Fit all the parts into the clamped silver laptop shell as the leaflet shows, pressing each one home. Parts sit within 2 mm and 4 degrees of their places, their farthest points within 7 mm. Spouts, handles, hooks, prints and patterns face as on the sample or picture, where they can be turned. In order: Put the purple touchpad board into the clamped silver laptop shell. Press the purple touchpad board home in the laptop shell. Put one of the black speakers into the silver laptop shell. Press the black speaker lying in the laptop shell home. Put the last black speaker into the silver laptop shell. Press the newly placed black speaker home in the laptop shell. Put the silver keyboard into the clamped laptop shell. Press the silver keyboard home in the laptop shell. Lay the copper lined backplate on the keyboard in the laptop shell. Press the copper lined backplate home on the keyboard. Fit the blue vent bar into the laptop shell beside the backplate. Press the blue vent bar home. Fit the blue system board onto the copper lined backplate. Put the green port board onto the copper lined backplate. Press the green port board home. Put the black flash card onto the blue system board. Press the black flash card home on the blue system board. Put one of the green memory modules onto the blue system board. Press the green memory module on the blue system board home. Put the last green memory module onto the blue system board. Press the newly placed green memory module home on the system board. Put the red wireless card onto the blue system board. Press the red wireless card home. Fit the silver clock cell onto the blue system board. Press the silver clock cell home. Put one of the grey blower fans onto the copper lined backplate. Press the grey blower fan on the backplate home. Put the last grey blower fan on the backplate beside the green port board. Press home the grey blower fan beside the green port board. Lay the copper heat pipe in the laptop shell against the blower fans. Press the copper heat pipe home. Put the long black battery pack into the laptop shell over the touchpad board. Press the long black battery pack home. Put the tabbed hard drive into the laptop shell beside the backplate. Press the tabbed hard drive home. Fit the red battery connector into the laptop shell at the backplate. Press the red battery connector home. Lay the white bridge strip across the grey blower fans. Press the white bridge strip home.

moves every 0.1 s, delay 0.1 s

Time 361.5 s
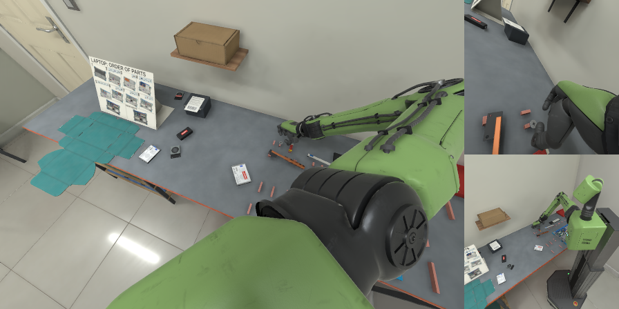C559 R561659369499600502461497592014t517526606i517567607m506543574r490541566e601555309

hold
Rm500500501
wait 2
R500502500
R500508500e500509500
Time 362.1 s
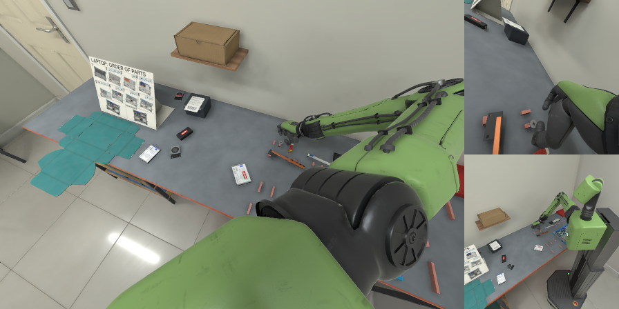C559 R561659369499600502461497592015t517526606i517568607m506543575r490540566e601555309

R500516500e500516500
R499520501e500520500
R499516501e500517500
R499508501e500508500
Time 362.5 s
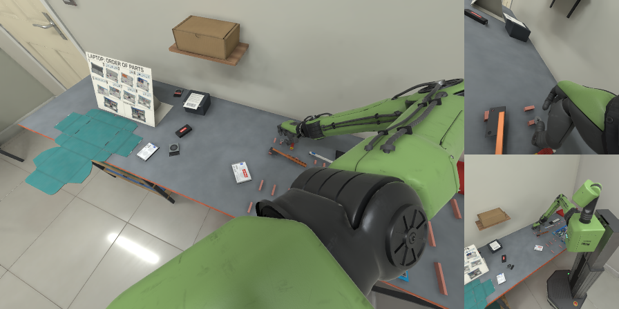C559 R561659369499600502461497592015t517526606i517568607m506543575r490540566e601555309

hold
R500499499
hold
hold
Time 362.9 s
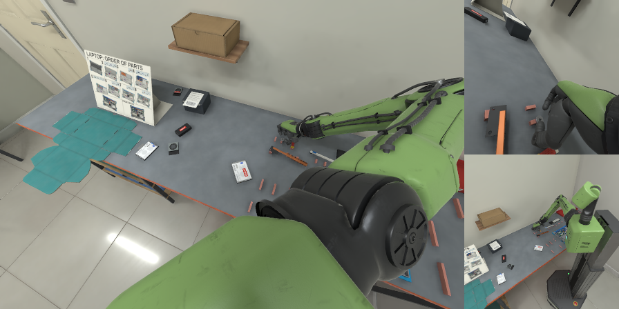C559 R561659369499600502461497592015t517526606i517568607m506543575r490540566e601555309

R501499501
R502498503
hold
hold
hold
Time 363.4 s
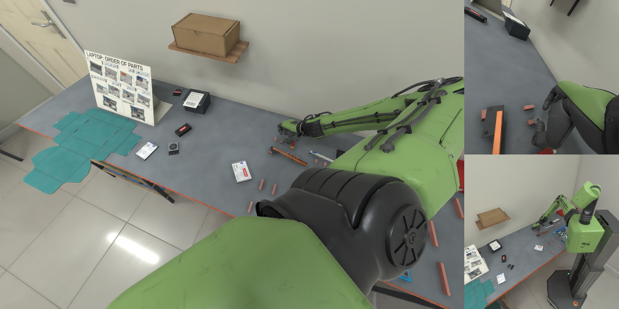C559 R562659370499600502461497592015t517526606i517568607m506543575r490540566e601554310

R499502500
R499508500e500509499
R500514500e500515499
R500516500e500516499
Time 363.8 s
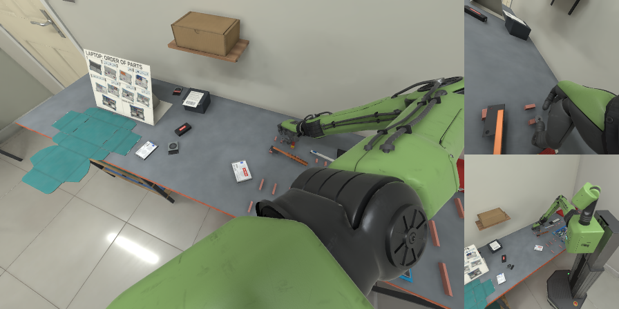C559 R562659370499600502461497592015t517526606i517568607m506543575r490540566e601555310

R500510500e500511500
R499503500
hold
hold
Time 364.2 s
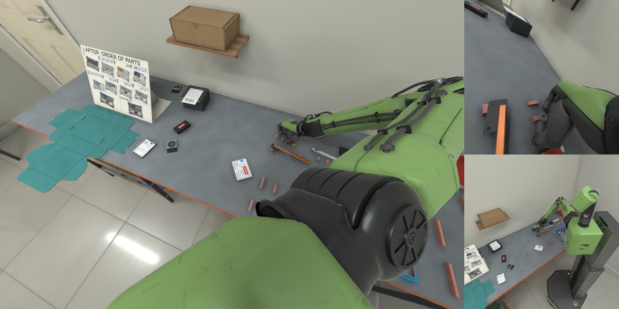C559 R561658370499600502461497592015t517526606i517568607m506543575r490540566e601554310

hold
Rt500501500i500499500
Rt500505500i500496500
hold
Ri500495500
Ri501495500
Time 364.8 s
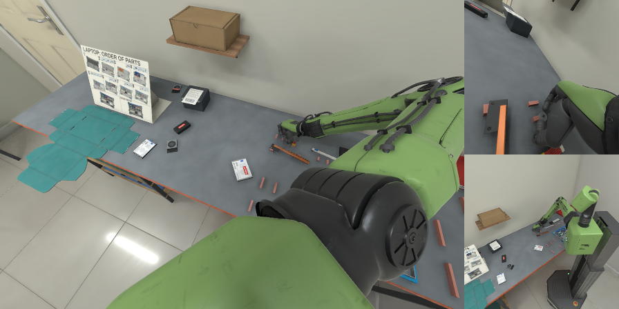C559 R561658370499600502461497592009t517530606i518565607m506543575r490540566e601554310

hold
Rt501502500i501495500
Ri500495500
Rt501499500i500499500
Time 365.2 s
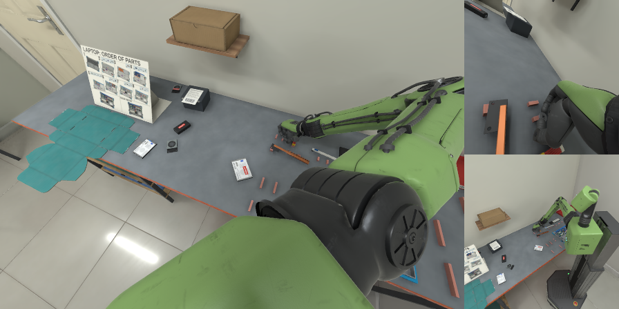C559 R561658370499600502461497592006t517531606i518561608m506543574r490540566e601554310

Rm500500498r500501498
Rt500500499i500500499
Rt499502499i500498499m500500497r500500498
Rr500500498
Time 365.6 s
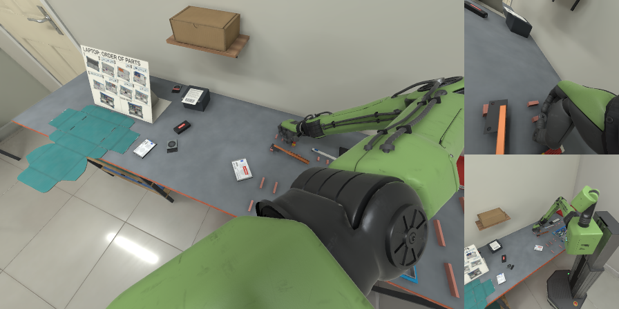C559 R561658370499600502461497592006t518530606i518560608m506543573r490541564e601554310

hold
Rt500501500
hold
R500497500
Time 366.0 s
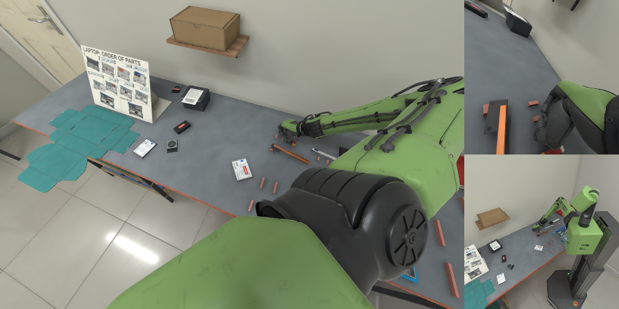C559 R561658370499600502461497592006t518531606i518560608m506543571r490541563e601554310

R500490500e500490499
R500481500e500482500
R500474500e499476501
R500472499e499474501
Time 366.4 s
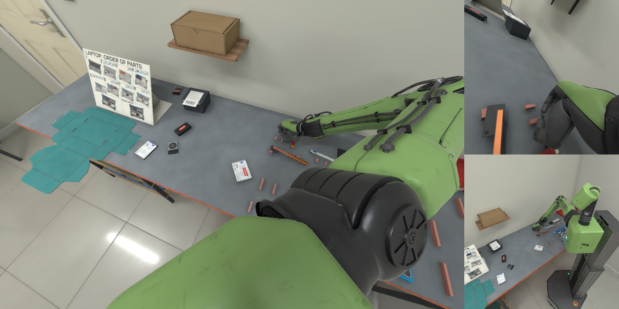C559 R561658370499600502461497592005t518531607i518560608m506543571r490541563e600556310

R500475499e500477500
R501481499e502482498
R501490499
hold
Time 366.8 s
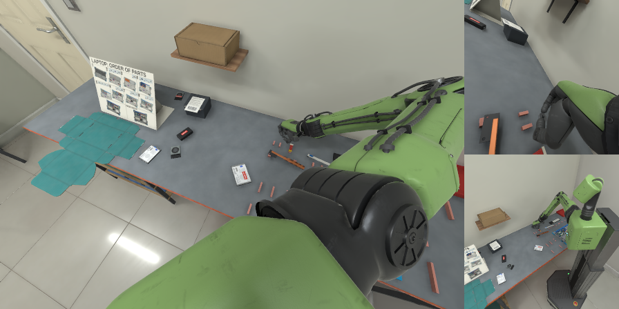C559 R562659370499600502461497592005t518531607i518560608m506543571r490541563e601554310

hold
hold
R499500500
hold
B493500496
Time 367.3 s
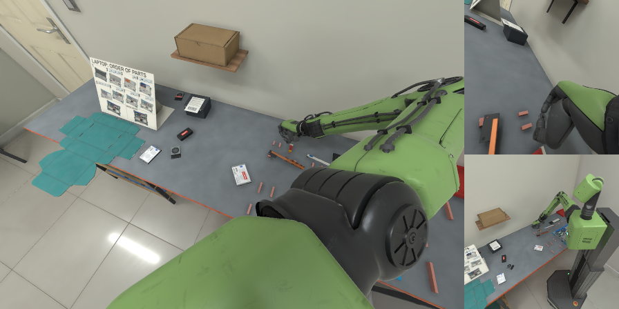C559 R562659370499600502461497592005t518531607i518560608m506543571r490541563e601554310

B481500488
B467501479
R503498496 B455501470
B445502465
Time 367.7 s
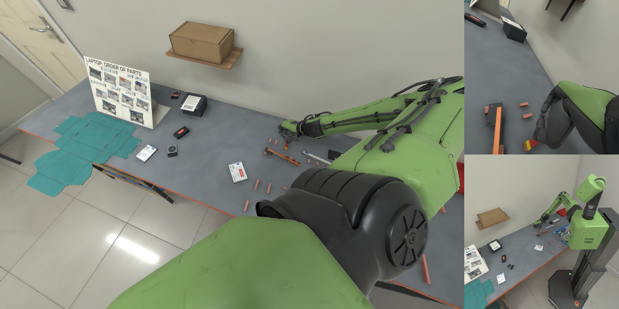C559 R562659369499600502461498592005t518531607i518560608m506543571r490541563e604554305

B438502461
B434503459
R500500500 B433503459
B436502461
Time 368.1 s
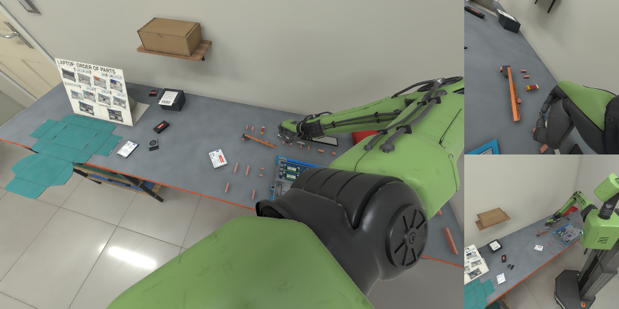C559 R562659369499600502461498592005t518531607i518560608m506543571r490541563e604554305

B442502465
B451502469
R498500501 B461501475
R498500501 B474501486
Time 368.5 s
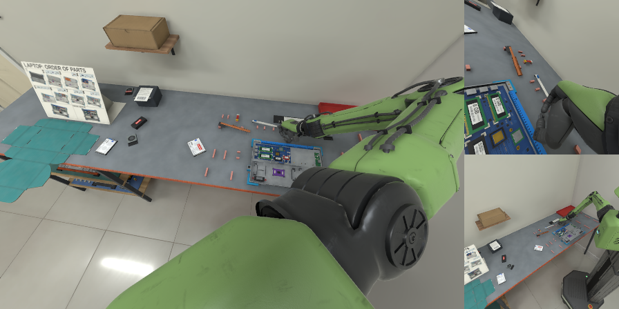C559 R562658370499600503461497592005t518531607i518560608m506543571r490541563e602555308

R497500502500499499500 B488500494
hold
hold
hold
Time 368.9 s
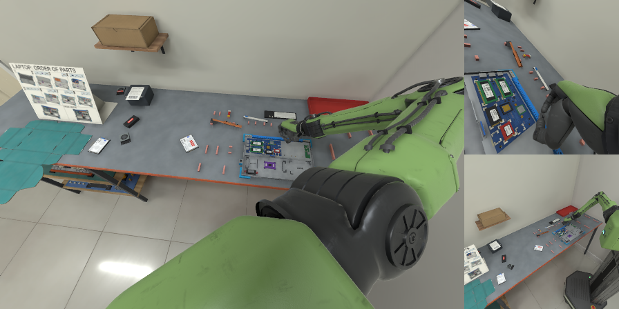C559 R561658370499600503460497592005t518531607i518560608m506543571r490541563e600554310

hold
hold
hold
hold
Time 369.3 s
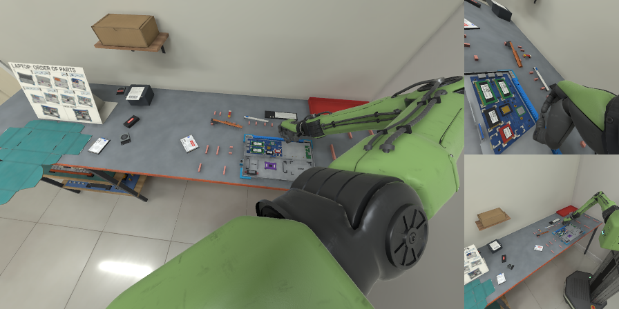C559 R561658370499600503460497592005t518531607i518560608m506543571r490541563e600554310

R494500498501497500500
R488498494502493500500
R481497491503490500500
R477496490504488500500
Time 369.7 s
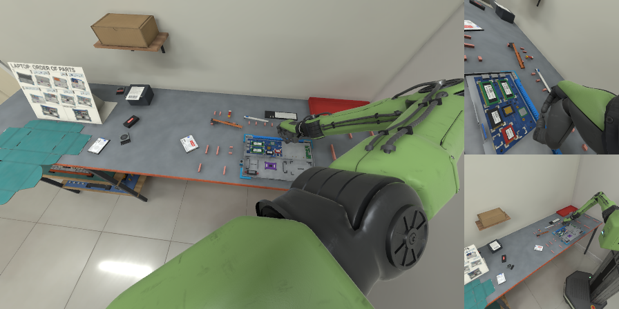C559 R558658368499600504454496589005t518531607i518560608m506543571r490541563e601556308

R474495489505486500500
R474494489505486500500
R478494491505488501500
R483495493504491501500
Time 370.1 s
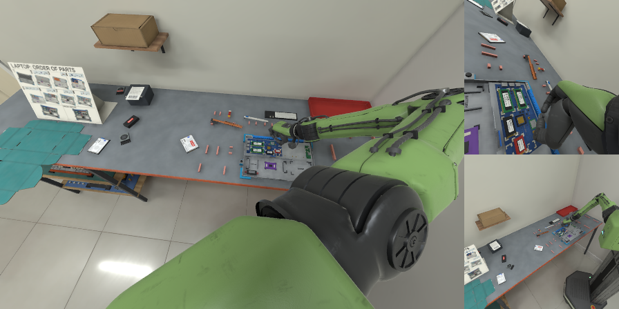C559 R548656364498599511438490578005t518531607i518560608m506543571r490541563e603559305

R490497496
hold
R500500500500500500500
hold
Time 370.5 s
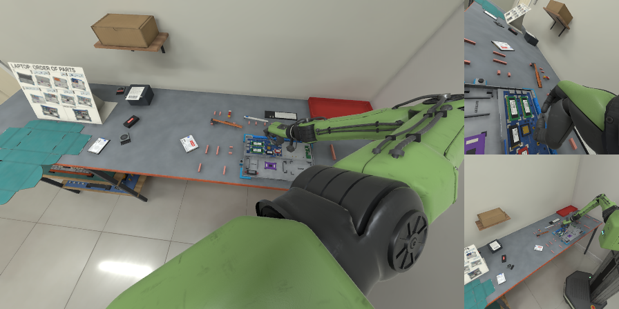C559 R545655363497599513434488574005t518531607i518560608m506543571r490541563e603560305

hold
R500505500e500506499
R500513500e500514499
R500522500e501523498
R499525501e501526498
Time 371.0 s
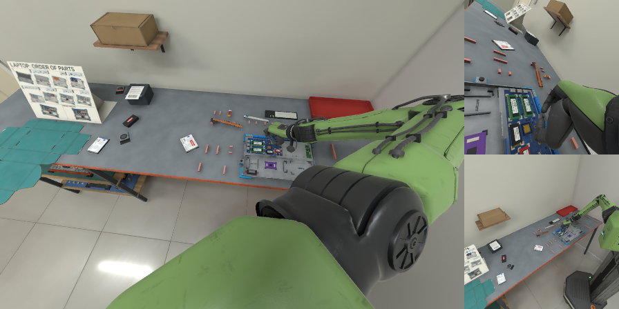C559 R545655363497599513434488574005t518531607i518560608m506543571r490541563e604561304

R499525501e500525499
R499519501e499519502
R499510500e499510502
hold
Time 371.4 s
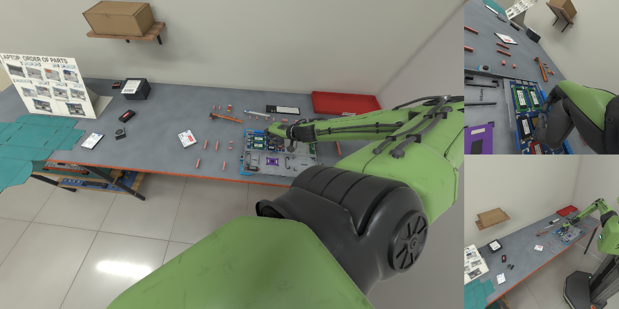C559 R545655363496599513434488574005t518531607i518560608m506543571r490541563e603560304

hold
hold
hold
R500501500500499500500
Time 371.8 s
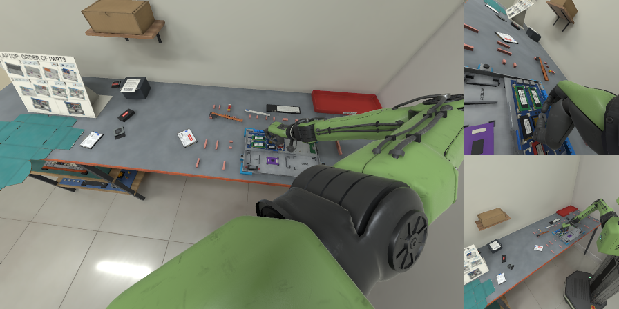C559 R545655363497599513434488574005t518531607i518560608m506543571r490541563e603560305

R500501499499498500500
hold
hold
hold
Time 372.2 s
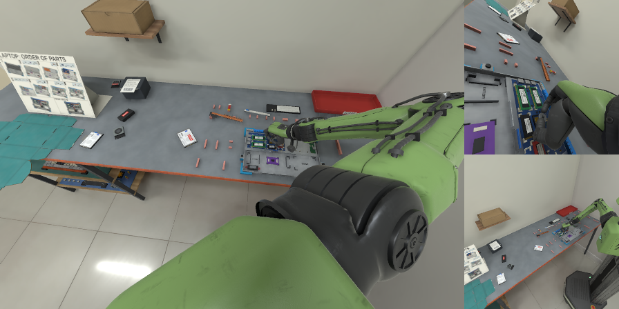C559 R545655363496599512433488573005t518531607i518560608m506543571r490541563e603559305

R500501500
R500505500e500505500
R500508500e500508500
R500506500e500507500
hold
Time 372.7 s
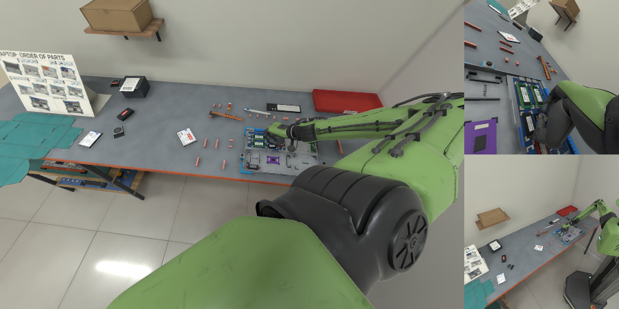C559 R545655363496599512433488573005t518531607i518560608m506543571r490541563e603559305

hold
Rm500500499
Ri500499500
Rt500499500i500501500m500500501
Rt500498500i500502500m500500501
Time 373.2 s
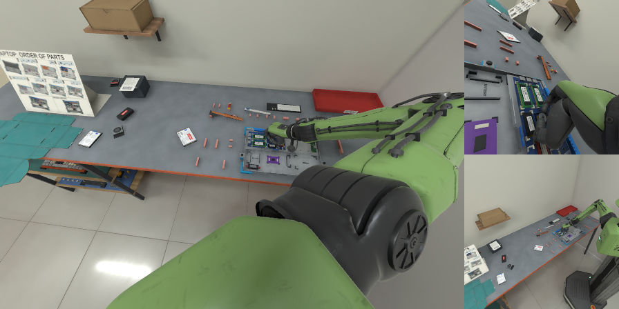C559 R545655363496599513433488573006t518531606i518560608m506543571r490541563e603559305

Rt500496500i500503500
Rt500495500i499506499m500500501r500500501
Rt500497500i499505500m500500502r500500502
Rr500500503
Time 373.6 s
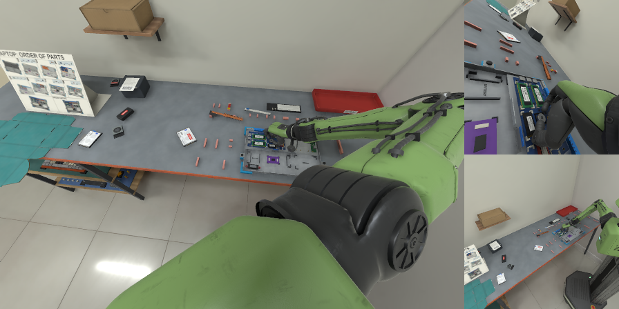C559 R545655363496599513433488573012t518527606i518565608m506543572r490541563e603559305

Ri500501500
Rm500500501
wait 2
R500499500500497498500
R500499500499493497500
R501498501498489496500
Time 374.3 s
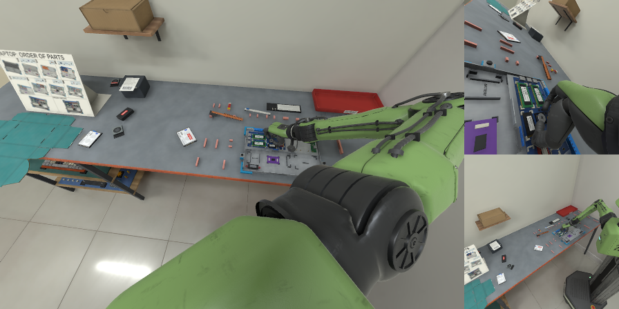C559 R545655363498599512431489571014t518526606i517567608m506543574r490541566e602557307

R501498501497487495500
R500498500496486494500
R499498500496487494500
R498498500496489496500
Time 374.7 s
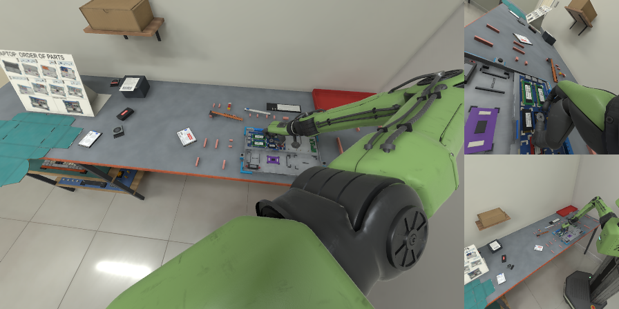C559 R546654363503600508418498558014t518526606i517567608m506543574r490541566e596549315

R498499500497491497500
R499499499
hold
hold
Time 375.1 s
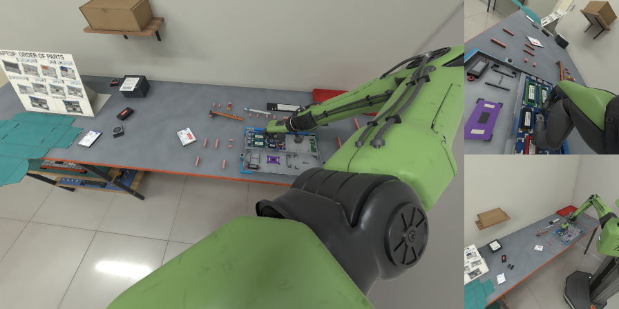C559 R545654362506600505413502549014t518526606i517567608m506543574r490541566e593546318

R500501500
R500504500
R500506500
hold
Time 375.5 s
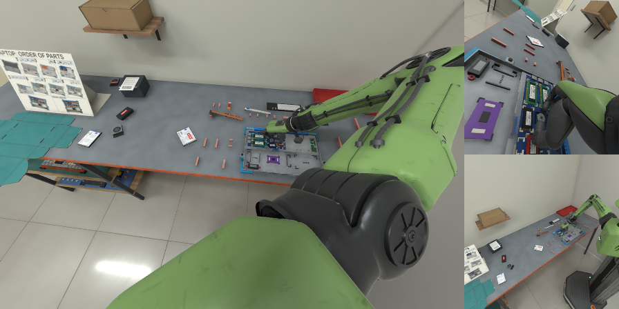C559 R545654362506600505413502549014t518526606i517567608m506543574r490541566e594546318

hold
hold
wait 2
Rt500505500i501495500
hold
